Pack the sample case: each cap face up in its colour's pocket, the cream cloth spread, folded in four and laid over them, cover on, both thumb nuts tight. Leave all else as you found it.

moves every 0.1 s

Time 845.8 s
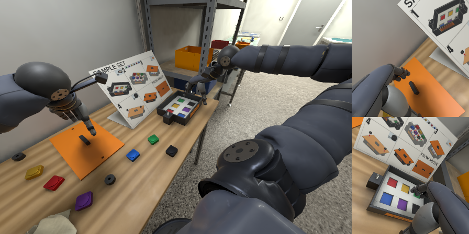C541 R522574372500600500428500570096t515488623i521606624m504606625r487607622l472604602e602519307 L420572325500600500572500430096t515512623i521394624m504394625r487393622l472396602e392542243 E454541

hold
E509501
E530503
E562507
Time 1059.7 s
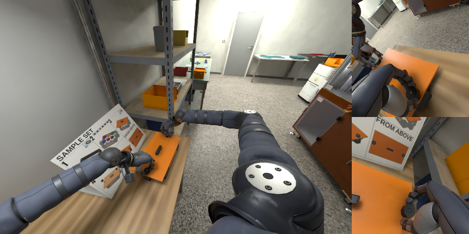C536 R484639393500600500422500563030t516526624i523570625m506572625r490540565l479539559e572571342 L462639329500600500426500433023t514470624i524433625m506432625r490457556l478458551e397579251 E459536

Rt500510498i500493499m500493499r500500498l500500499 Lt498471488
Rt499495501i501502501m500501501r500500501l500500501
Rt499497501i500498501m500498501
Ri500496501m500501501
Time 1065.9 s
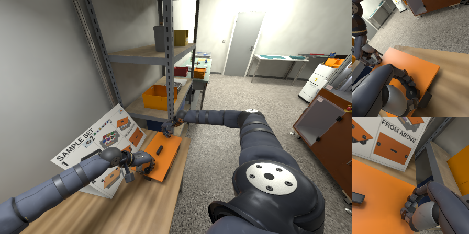C536 R485639392499600500420500560000t526545619i522557623m506563624r490543556l478542551e574570342 L463639330500600500426501433023t515470624i524433625m507431625r490457556l478458551e397579251 E459536

Rt492508497m499489496
Rt492505499i500495499m500492497 Lt503473489
Rt492502500i500498500m500494498
R504499502501501499500t492500501i500499500m500495499
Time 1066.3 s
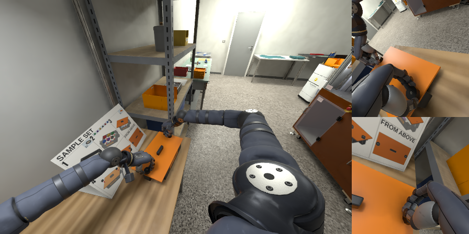C536 R485639392499600499420500560000t525545620i522556624m506560624r490543556l478542551e574570342 L462639330500600500425501433023t515470624i524433625m507431625r490457556l478458551e397579251 E459536

Rt491497502m500496500
Rt491495503i501500501m500498500
R505500502500507499500t491494502i501501501m500499500r500500501
R505501502500519499500t491494502r500499502l501499502
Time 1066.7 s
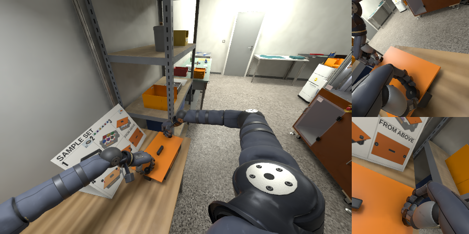C536 R485639392499600500421499562000t524543622i523556624m506558625r490543556l478542551e574570342 L463639330500600501425501433023t515470624i524433625m507431625r490457556l478458551e397579251 E459536

R505501502500519499500r500499503l501499503 Lt505473489i497517494m499513494
R505501502500510499500t492495502r500499504l501498503
Rr500499504l500499503
Rt493493501i500505500m500503500r500499503l500499503 Lt505472489i497518494m500514495
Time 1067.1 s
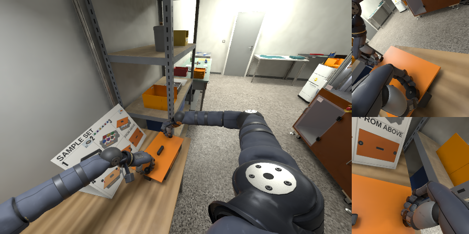C536 R485639392499600500435499576003t522539623i523557625m506558625r490541561l479540555e574571342 L463639330500600500425501434023t514470624i524433625m506431625r490457556l478458551e397579251 E459536

Rt491491502i500505501m500504501 Lt506470487i497519493m500516494
R504502501t490490501r500500502l500500502 Lt506469487
Rt488490501r500500502
Rt488490501r500500502l500500502
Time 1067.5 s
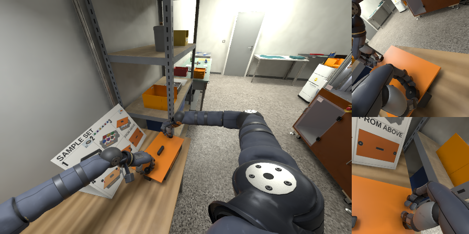C536 R485638392499600500435499576012t520535624i524562626m506562625r490541563l478540557e573571342 L463639330500600500425501434023t514469624i524433625m506431625r490457556l478458551e398579251 E459536

Rt488490501r500500502
Rt488491501r500500502
Rt488492501l501500501
Rt488493500
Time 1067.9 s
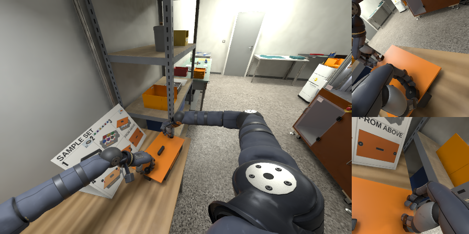C536 R485638392499600500435499576016t517531625i524562626m506562626r490541566l478540559e573571342 L463639330500600500425501434023t514469624i524433625m506431625r490457556l478458551e398579251 E459536

Rt488494500
hold
Rt488496500 Lt508470488
Rt488496499
